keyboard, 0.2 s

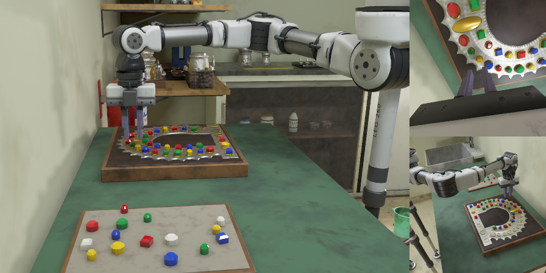R -173 275 973, 0 100 1, 100 0 8, 21. Base. Camera 364, 0 28 96, 100 -1 0

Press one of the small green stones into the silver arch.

> d11 s48
